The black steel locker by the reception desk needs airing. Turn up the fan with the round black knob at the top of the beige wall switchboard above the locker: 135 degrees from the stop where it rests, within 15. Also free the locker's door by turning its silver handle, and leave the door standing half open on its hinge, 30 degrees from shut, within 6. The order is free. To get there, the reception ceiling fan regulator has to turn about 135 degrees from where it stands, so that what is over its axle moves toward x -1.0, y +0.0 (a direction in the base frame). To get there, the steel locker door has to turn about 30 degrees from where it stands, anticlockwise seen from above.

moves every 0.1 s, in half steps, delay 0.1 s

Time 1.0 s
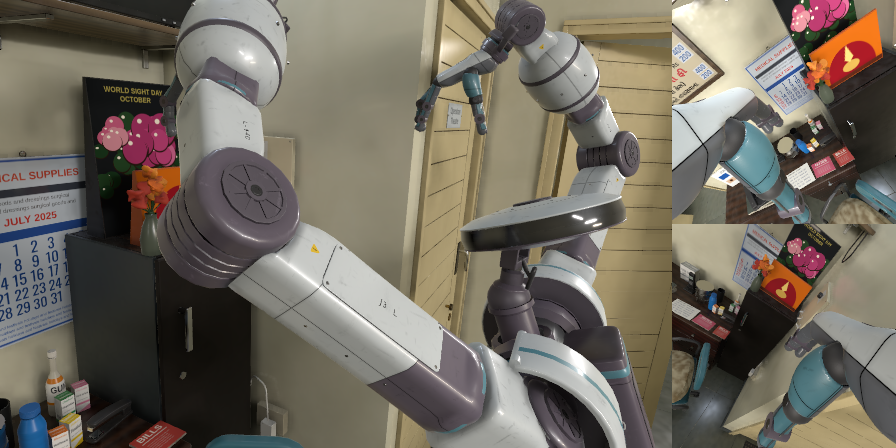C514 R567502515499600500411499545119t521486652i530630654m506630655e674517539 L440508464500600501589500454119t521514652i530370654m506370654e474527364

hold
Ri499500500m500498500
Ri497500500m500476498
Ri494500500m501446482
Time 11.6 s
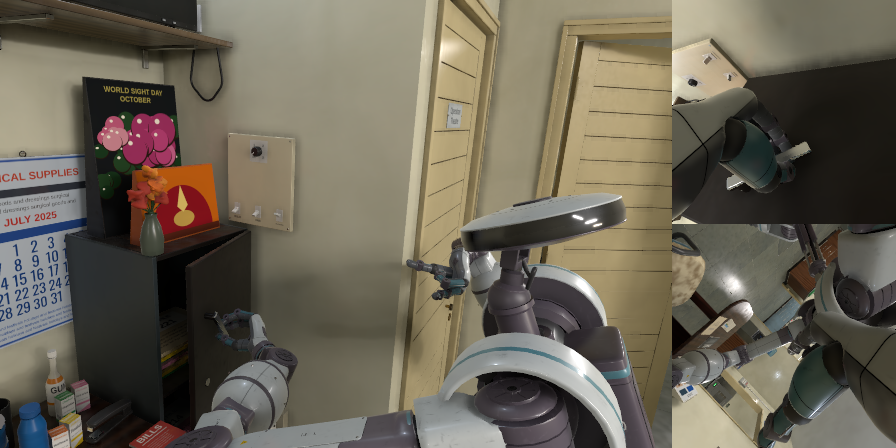C514 R564602529408493461536530412083t521486652i522625654m508555593e671677548 L427656547406517529483549415014t521462653i529428654m506428654e456638396

L543512475446484506500e487438528
L548508476448482504500e493442539
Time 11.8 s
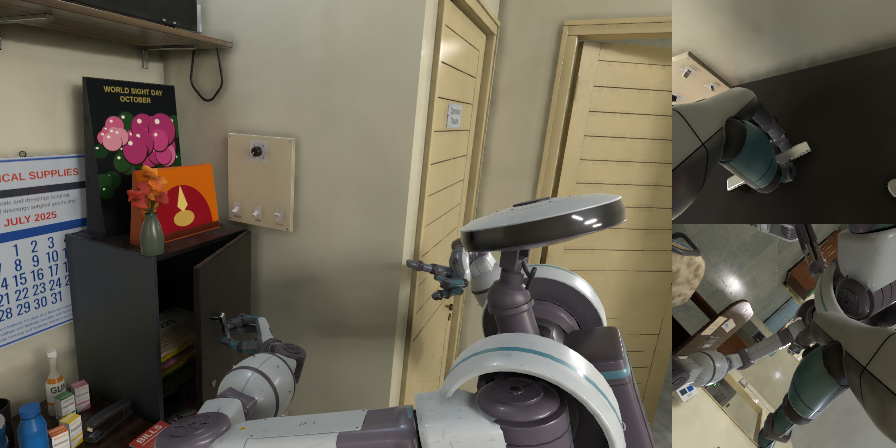C514 R564602529408493461536530412083t521486652i522625654m508555593e671677548 L430657544404519521486533407014t522462653i529427654m506428654e454632397

L548506478454482501500e497452547
L549502486464482500500
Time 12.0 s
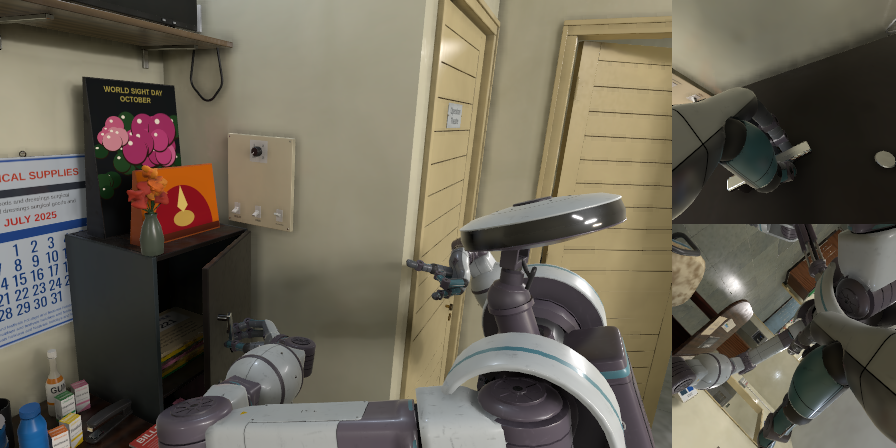C514 R564602529408493461536530412083t521486652i522625654m508555593e671677548 L435658541403520512491516402014t522462653i529427654m506428654e453627400

L543498493474484499500t503471490m500509496
L538498499484486500500
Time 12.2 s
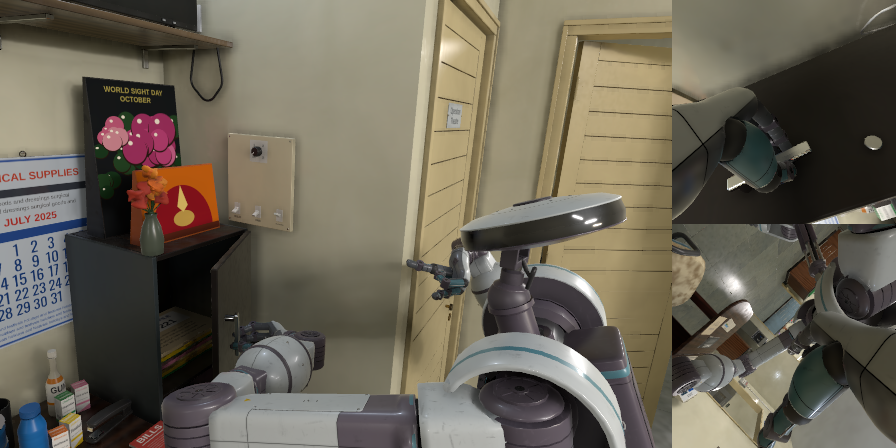C514 R564602529408493461536530412083t521486652i522625654m508555593e671676548 L439659539402520504497505400014t522462653i529427654m506428654e453623405

L530496502492488499500
L521496504498492500500t503472490
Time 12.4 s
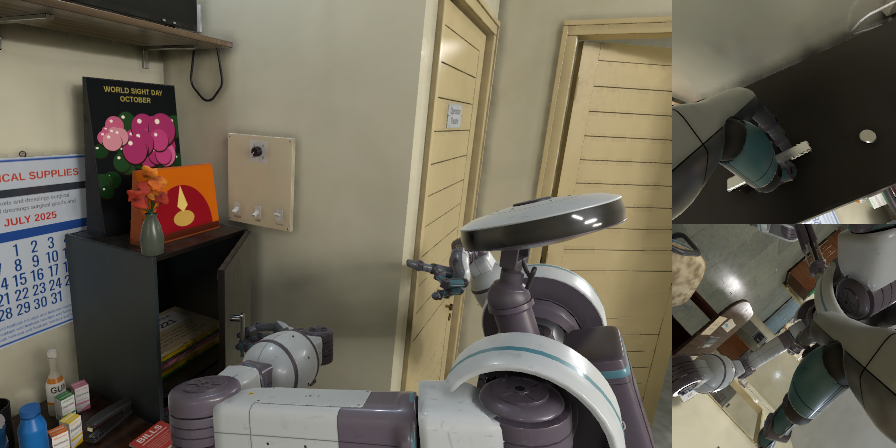C514 R564602530408493461536530412083t521486652i522625654m508555593e671676548 L443659539402521499501500400014t522462653i529427655m506428654e454622409

L513496505500494500500
L506498501
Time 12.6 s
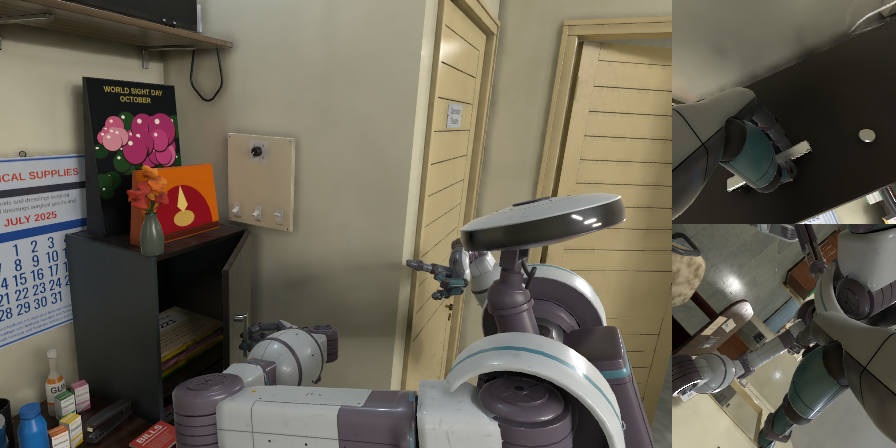C514 R564602530408493461536530412083t521486652i522625654m508555593e671676548 L444659539402521496504500400014t522462653i529427655m506428654e455623412

hold
hold
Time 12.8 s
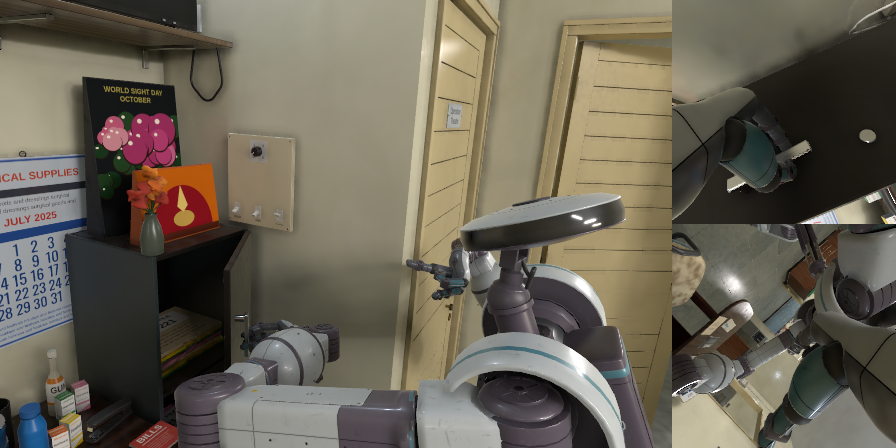C514 R564602530408493461536530412083t521486652i522625654m508555593e671676548 L445659539402521495505500400014t522462653i529427655m506428654e455624413

hold
Rt500503501i499496500 L502498500t501485496i500509497m500504498
Rt500507501i499493500 Lt501500500i500501500m500501500
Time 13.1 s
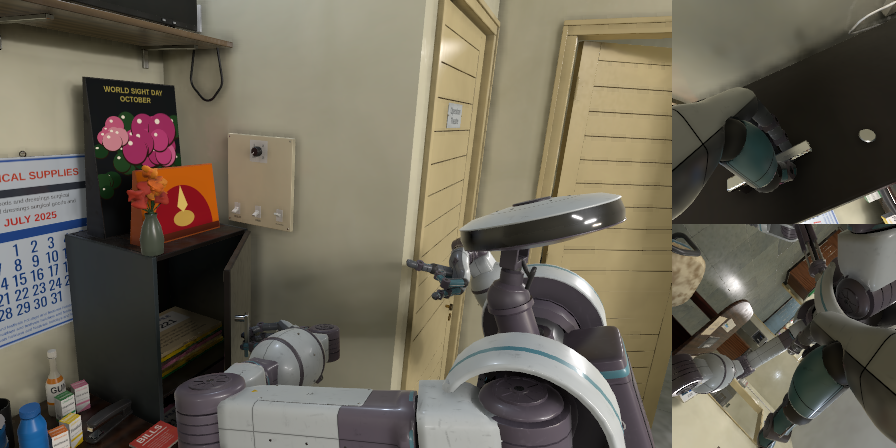C514 R564602530408493461536530412083t521486652i522625654m508555593e671676548 L445659539402521495505500400014t522462653i529427655m506428654e455624413

Rt500510501i500491500 L504498500t500501500i500499500m500499500
R500502498t500511501i500492499
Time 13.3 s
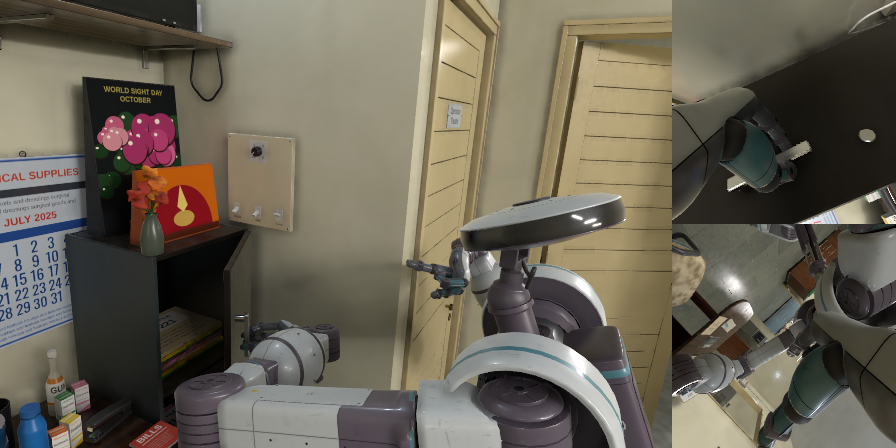C514 R564602530408493461536530412078t522489653i521620656m508555593e671676548 L445659539402521495505500400015t523463653i529427655m506427654e455623413

R500518498496500500500t500510500i500498499 Lt499500500i500499500m500499500
R497542494490498501500t500505500i500497500e505536457 Li500499500m500499500
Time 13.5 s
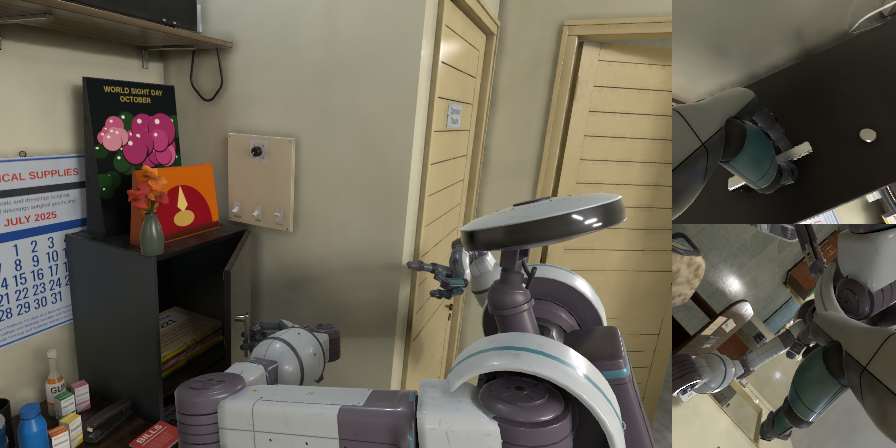C514 R564602529408493461536530412068t522496653i522614655m508555593e671677548 L445659539402521495505500400018t523464653i529426655m506427654e455623413

R491578489480498502500t500504500i500497500e510562418 Lt499503500i500495500m500495500
R484608480474500503500i500499500e512578384 Lt499507499i500490500m500490500
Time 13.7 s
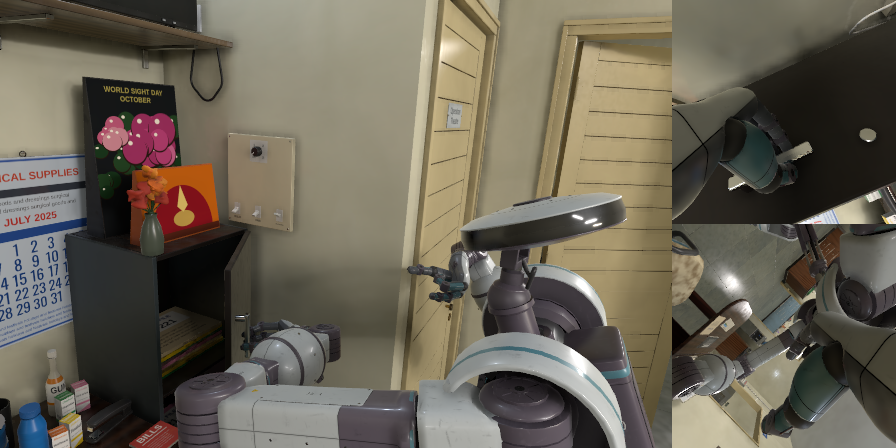C514 R564605529409491460536528411062t522502653i521614655m508555593e672680544 L445659539402521495505500400019t523465654i529425655m506426654e455623413

R475628473470504504500t500508501i500492501m500500499e512584360 L508498501t499511499i500488500m500487500
R465630464472508501500t500501500i500499500m500499500e511572356 L520494498500502500500t499514499i500487500m500487500e501492506
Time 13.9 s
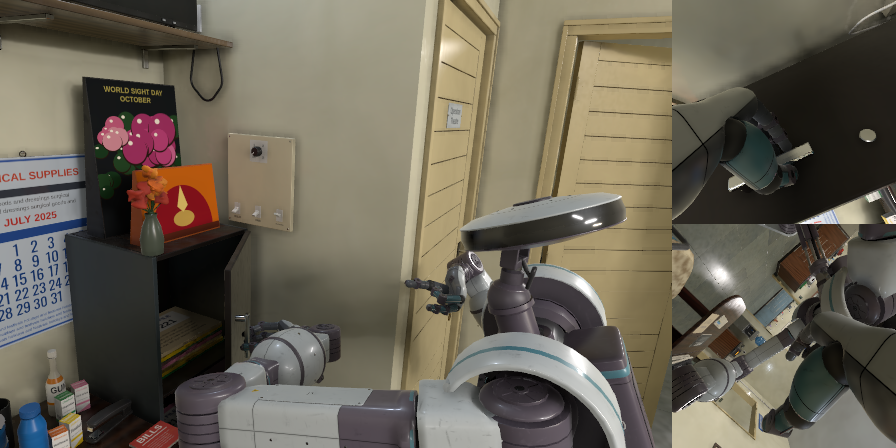C514 R562616527409486461536520409060t522502653i521611655m508555593e673688533 L445659539402521495505500400026t522468653i529421655m506422654e455624413

R455626457476512499500m500500501e508558360 L541488491500504500500i501488500m500488500e498490502
R446620452480516498500t500507500i501493500m500500499e502546367 L556482477500506500500t500509500i501489500m500488500e497490492
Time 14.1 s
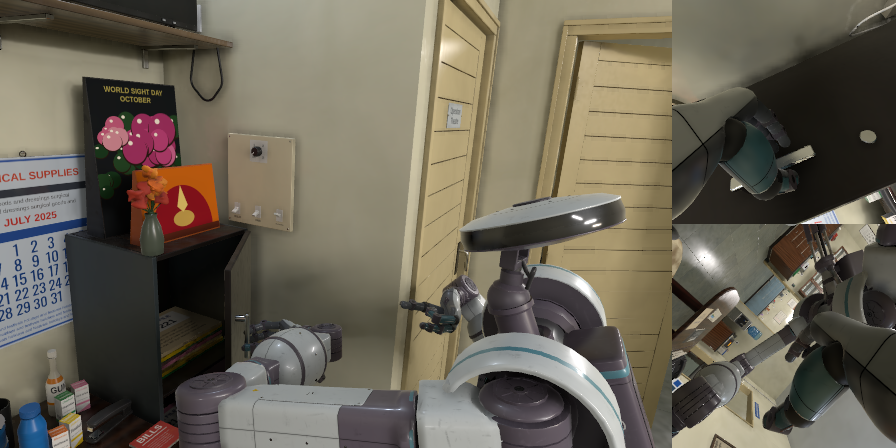C514 R558629524408481465534511406054t522506654i521607655m508554592e674696518 L447658539402521496504500400042t521475653i529413655m506413654e455623413

R436614449485520496500t500499500i500501500m500501500e495538376 L560478447500514500500t500508501i500489500m500488500e487488455
R425606448489522495500t500502500i500499500e489532387 L552472415500520500500t500507501i500491500m500491500e475478412
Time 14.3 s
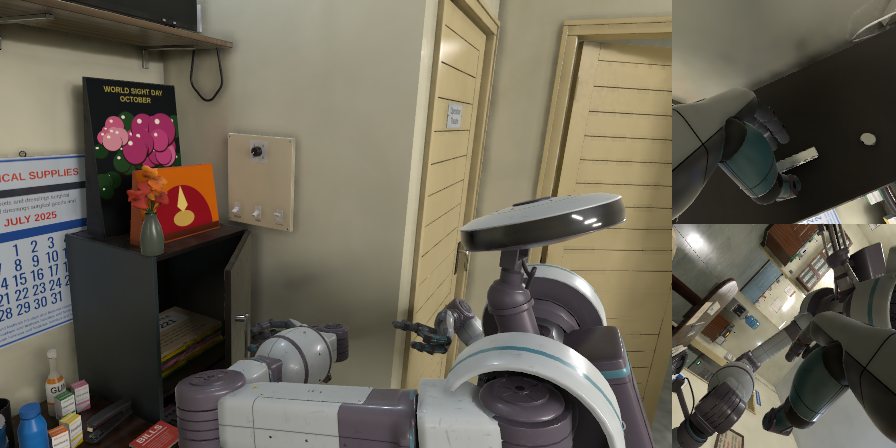C514 R553641520407478471529503404056t522505654i522608655m508554593e673701504 L453657538402521498502500400055t521481652i530406655m506406654e455622413

R411592446495524493500t500497499i500505499m500500501e479526404 L527470388500526500500t500504501e470468367
R401582447497526490500i500503500e470524419 L504476379500528500500t500501500e474466336
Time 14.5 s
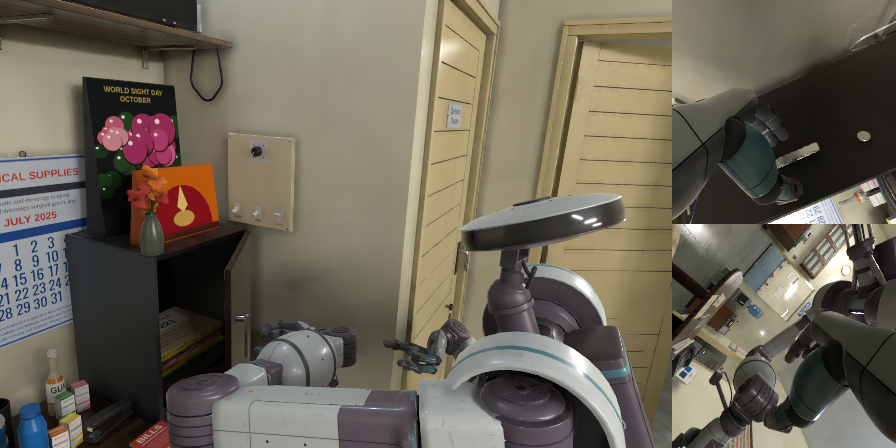C514 R545652515405477479522498402054t522507654i522607655m508555592e672705491 L459654530402521505495500400067t521487653i530399655m506399654e453620405

R390568453503526488500e468520453 L479480376500528500500m500499500e486462312
R379554462509526487500e474512501 L464480379500526500500e501460305
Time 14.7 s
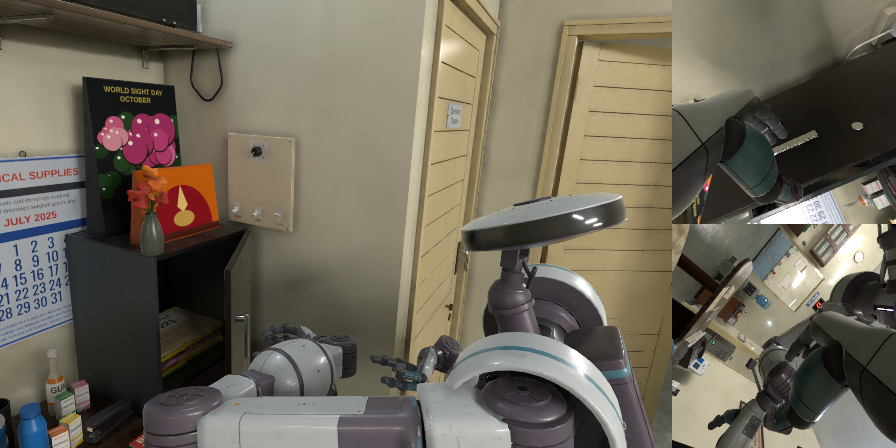C514 R535660510403479488513496401055t522506653i522609655m508555593e668708482 L460651519403520515485500401070t521488654i530397655m506397654e450617389

R370532477514526484500e458514539 L452482383500524500500e517458301
R368512491518526484500e430524555 L442484388500524500500e535460303
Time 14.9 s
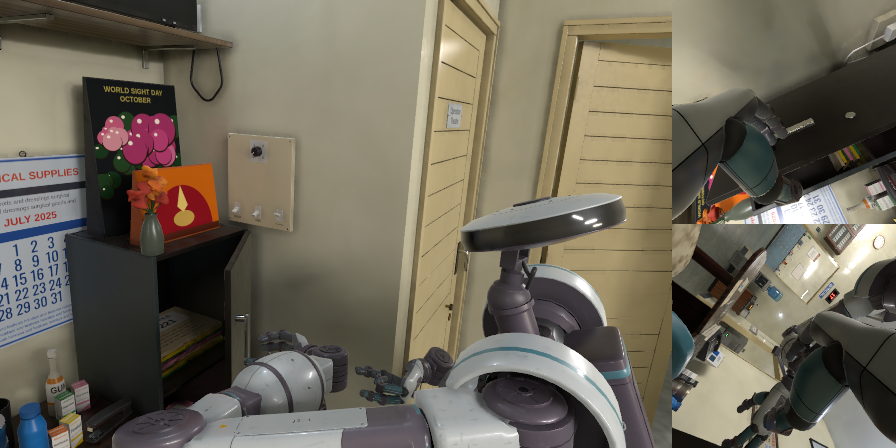C514 R522666506402482496504498400056t522506653i522610655m508555593e664710480 L457649507405520524476500403070t521487653i530397655m506397654e449613370

R370486509522524483500e398528571 L431488393500522498500e548466313
R372462525526522483500e375524587 L421488397500518498500e558472330
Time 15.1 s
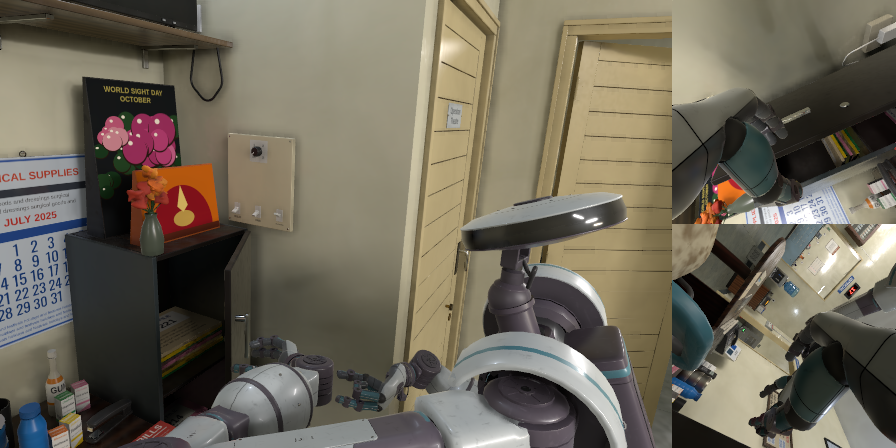C514 R509668505401487504496503400056t522506653i522610655m508555593e658712485 L452648496407520532468500405070t521487653i530397655m506397654e452609351

R382440544528522483500e359516599 L412488406500516500500e563476354
R394426555528524485500e350506596 L407490414500514500500
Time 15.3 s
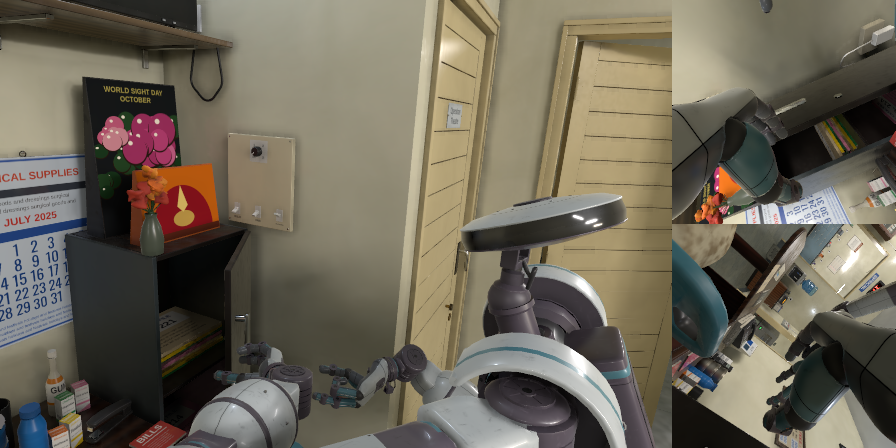C514 R496665507401491510489512401056t522506653i522610655m508555593e646715492 L444646486410520538461500408070t521487653i530397655m506397654e458606333

R407412563529528487500e347496587 L404492425498510500500
R417402566529530489500e346484577 L408492434500506500500
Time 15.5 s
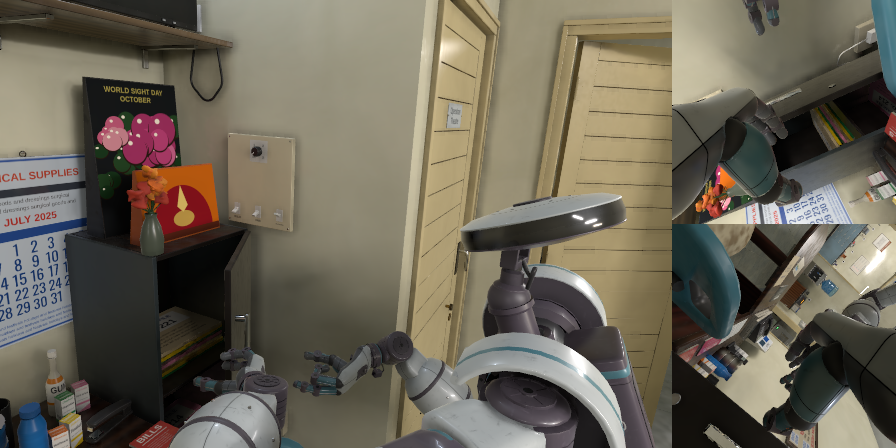C514 R485659512402495517482522404056t522506653i522610655m508555593e631716502 L435645478412520542457500410070t521487653i530397655m506397654e464604321

R431394567527534491500e349474566 L426496452500504500500
R442388567527538493500e352466558 L448498470
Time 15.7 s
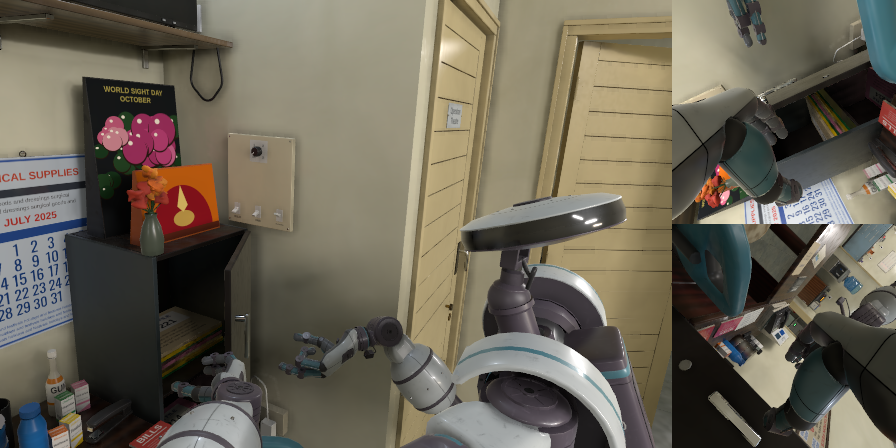C514 R477649519404496526474532409056t522506653i522610655m508555593e616714509 L426644471413520544455500411070t521487653i530397655m506397654e469603313

R455380564528542497500e355458549 L475498489
R465376563528544499500e358450545
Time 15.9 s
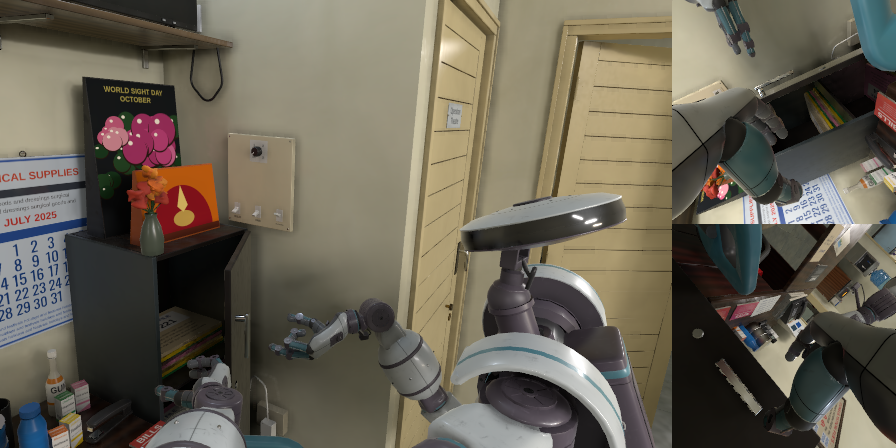C514 R471639525407495537464541416056t522506653i522610655m508555593e601711515 L420644467413520545454500411070t521487653i530397655m506397654e471603310

R475374559528548499500e364442540 L500500500
R481370557528550501500e368432540
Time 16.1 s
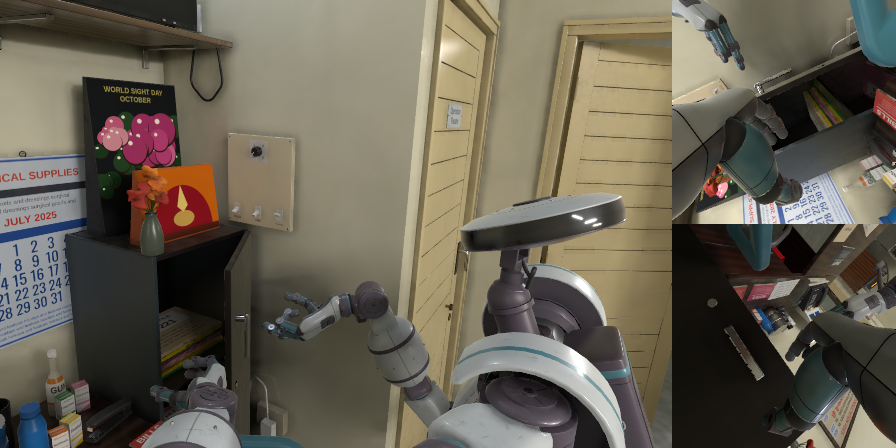C514 R467627532413492549453549426056t522506653i522610655m508555593e587707519 L419644467413520545454500411070t521487653i530397655m506397654e471603310

R482372554526548501500e380418555
R480376555522546499500e395400581
